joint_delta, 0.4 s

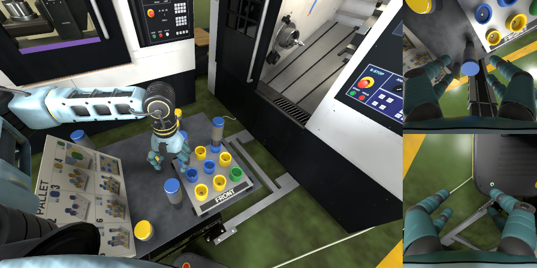R joints 9 16 -114 33 6 -15 17, 87 -234 509, 0 0 -100, 0 100 0, 63, tips 19 -40 131, 19 40 131, -19 40 131, -19 -40 131. L joints 90 61 -93 128 -85 89 -13, 353 190 1068, -10 -3 -99, 19 -98 1, 60, tips 19 38 131, 19 -38 131, -19 -38 131, -19 38 131. Torso joints 810. Base. Head 17 49. Camera 127 24 1508, 63 19 -75, 30 -96 0

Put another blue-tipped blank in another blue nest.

R500499500499501501499501t500501500i500500500m500500500r500500500 L477503470564480484451500t500500500i500500500m500499500r500500500 B500500500
